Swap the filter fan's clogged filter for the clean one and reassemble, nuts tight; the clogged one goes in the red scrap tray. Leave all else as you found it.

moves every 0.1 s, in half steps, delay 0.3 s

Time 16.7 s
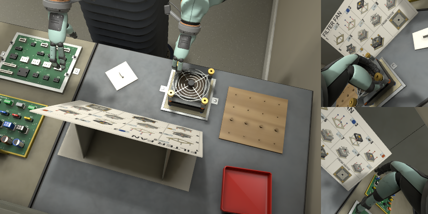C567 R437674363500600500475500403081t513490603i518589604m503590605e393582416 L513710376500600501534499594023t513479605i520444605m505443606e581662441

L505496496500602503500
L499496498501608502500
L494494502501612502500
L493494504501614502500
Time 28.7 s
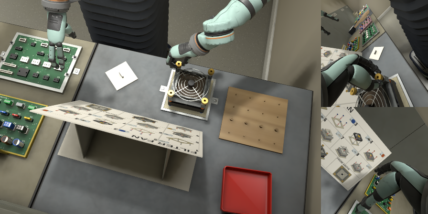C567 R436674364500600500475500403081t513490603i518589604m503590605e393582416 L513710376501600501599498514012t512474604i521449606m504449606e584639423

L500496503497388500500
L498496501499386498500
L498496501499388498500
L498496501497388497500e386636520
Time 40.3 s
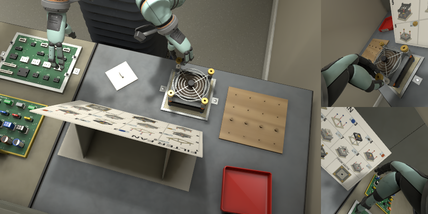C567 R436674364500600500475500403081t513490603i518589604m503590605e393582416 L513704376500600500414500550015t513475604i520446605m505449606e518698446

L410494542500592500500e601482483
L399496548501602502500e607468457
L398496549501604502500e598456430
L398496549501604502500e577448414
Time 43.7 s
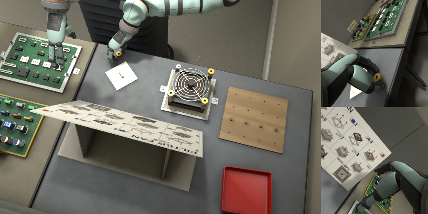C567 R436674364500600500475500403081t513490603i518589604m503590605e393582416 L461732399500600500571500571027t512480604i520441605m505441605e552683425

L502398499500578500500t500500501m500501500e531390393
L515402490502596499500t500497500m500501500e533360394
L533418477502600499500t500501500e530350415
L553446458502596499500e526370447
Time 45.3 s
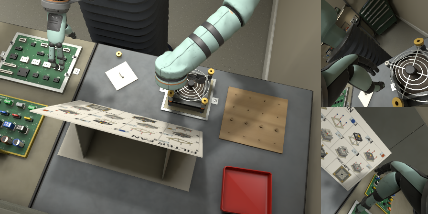C567 R436674363500600500475500403081t513490603i518589604m503590605e393581416 L508703362499600500500500400025t513480604i520442605m505441605e552637388

L558498457499562496500e500500500
L535496476497536497500e503506503
L512496493497514497500
hold
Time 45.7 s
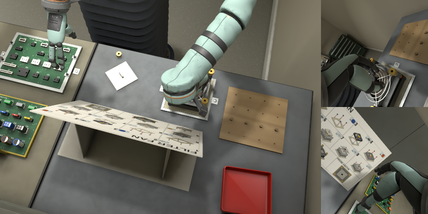C567 R436674363500600500475500403081t513490603i518589604m503590605e393582416 L527704347499600501437500422025t513480604i520442605m505441605e549638387

hold
L501512504
L502526506
L501528504
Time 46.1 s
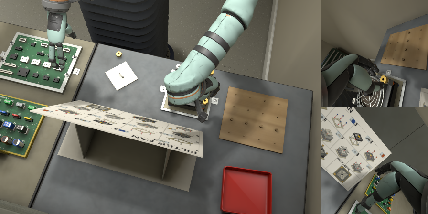C567 R436674364500600500475500403081t513490603i518589604m503590605e393581416 L532704343500600500425500434025t513480604i520442605m505441605e550638387

L498522504
L498510504
hold
hold
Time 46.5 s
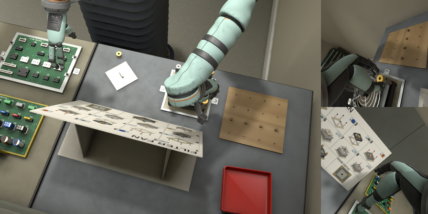C567 R436674363500600500475500403081t513490603i518589604m503590605e393581416 L532709344500600500425500434025t513480604i520442605m505441605e549642388

Lt500498500i500501500m500502500
Lt500495500i500504500m500504500
Lm500504500
Lt500496500i500504500m500504500
Lt500501500i500504500m500504500
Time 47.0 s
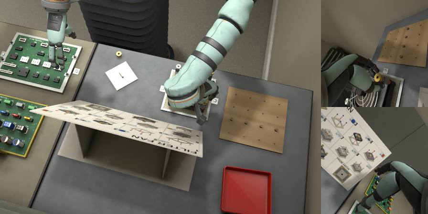C567 R436674364500600500475500403081t513490603i518589604m503590605e393581416 L532711344500600500425500434024t513479604i520443605m505442605e548643388

Li500504500m500504500
Li500504500m500504500
Lt500498500i500501500m500501500
Lt501492498i500502499m500502499
Lt501487496i499504498m500504497
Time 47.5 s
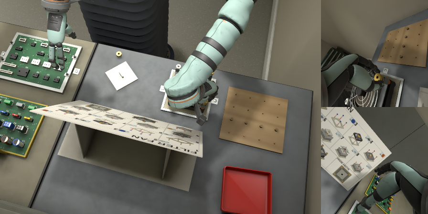C567 R436674363500600500475500403081t513490603i518589604m503590605e393581416 L532711344500600500425500434017t513477604i520448605m505448605e548643388

Lt501486496i499505498m500505497
Li499506498m500506498
hold
hold
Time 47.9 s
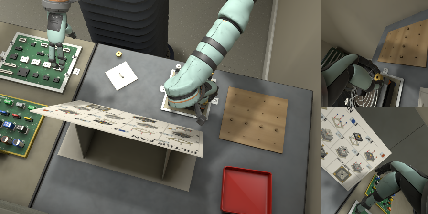C567 R436674363500600500475500403081t513490603i518589604m503590605e393581416 L532711344500600500425500434014t513475604i520448605m505449605e548643388

hold
L500496503498450501500
L500496503498400501500
L498496501500384500500
L498496501500382500500
L498496504500382500500
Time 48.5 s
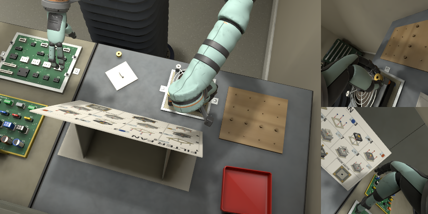C567 R436674364500600500475500403081t513490603i518589604m503590605e393581416 L532711344500600499444499417013t512475604i520449605m505449605e547642387

L498496504498382501500e542510522
L500496503498382501500e565518537
L500496503500384500500
L500496503500384500500
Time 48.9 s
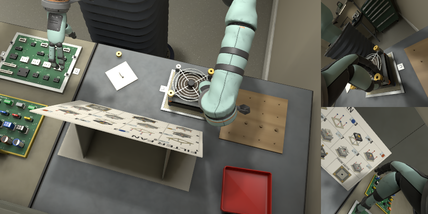C567 R436674363500600500475500403081t513490603i518589604m503590605e393581416 L532711344501600500530500405013t511474604i520449605m505449605e546642387

L500496503498382501500t504488497m499506497
L500496503498382501500
L500496503498384501500e571464566
L500496503497388500500
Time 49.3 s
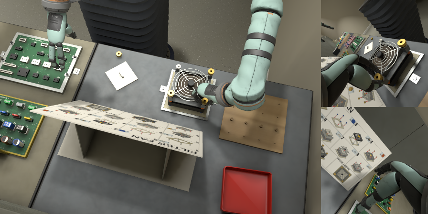C567 R436674364500600500475500403081t513490603i518589604m503590605e393581416 L532711344501600501593499463013t511474604i520449605m505449605e563643397

L500496503499392498500
L498496504498408501500
L497496505497428503500t501489497i498508498
L495496504498440501500
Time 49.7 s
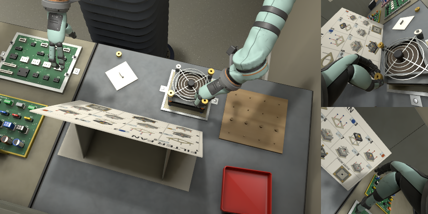C567 R436674364500600500475500403081t513490603i518589604m503590605e393582416 L532711344502600501588498548013t513473604i520448605m505449605e578636411

L494496505498440501500e507524515
L494498505500422500500e509568529
L498496504500402500500e498584523
L500496503497390500500
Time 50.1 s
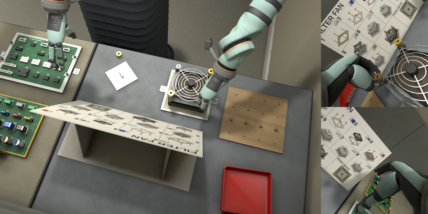C567 R436674363500600500475500403081t513490603i518589604m503590605e393582416 L532711344501600502550498587013t513474604i520449605m504449604e581627413

L498496501497384500500t503490497i499506498m500505498
L498496501499382498500t501495499i500503499m500502499e445566460
L498496501500384497500t499500500i500499500m500499500
L497496503500454497500t499501500
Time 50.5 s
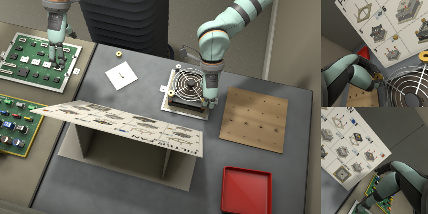C567 R436674364500600500475500403081t513490603i518589604m503590605e393581416 L532711344499600501478499598013t512474604i520448605m504449604e580642416

L497496503500550497500t500501500i500498500m500498500
L500496506500602500500t501502500i500497500m500498500
L501496507500616500500i500497500m500497500
L500496506500614500500t500502499m500498500
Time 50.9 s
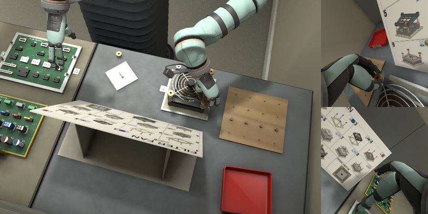C567 R436674363500600500475500403081t513490603i518589604m503590605e393582416 L532711343499600501434499575016t511476605i520447605m504448605e571652410

L497496503500606500500t500501500i500498500e522430505
L496496501501596502500
L498496501501582502500
L500494500498570501500
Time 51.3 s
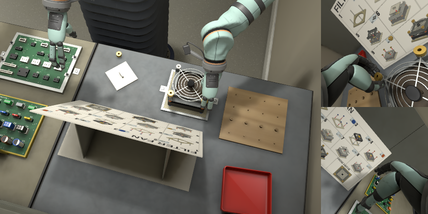C567 R437674364500600500475500403081t513490603i518589604m503590605e393581416 L532711344501600501512499599021t512478604i520444605m504445605e581640417

L502494499498566501500e492514491
L501494502500584500500m500499500e489556499
L498496504501606502500t501500500m501499500
L495496504500616503500
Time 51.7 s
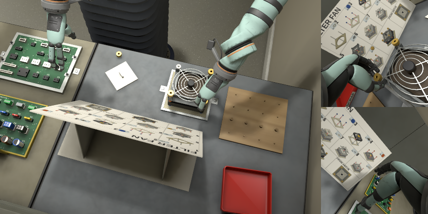C567 R436674363500600500475500403081t513490603i518589604m503590605e393582416 L532711343501600501566499575022t512478605i520443605m504445605e581630414

L494496502500618503500
L494496502500618500500
L495496504500618497500
L497494503500620497500
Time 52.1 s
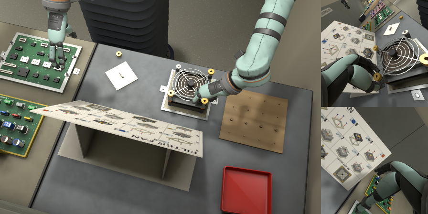C567 R437674364500600500475500403081t513490603i518589604m503590605e393582416 L532711344500600500600500506023t512478605i520443605m505444605e576642410

L498494504500618497500
L498494504499618496500
L500494503499618496500e436488465
L500494503499618496500
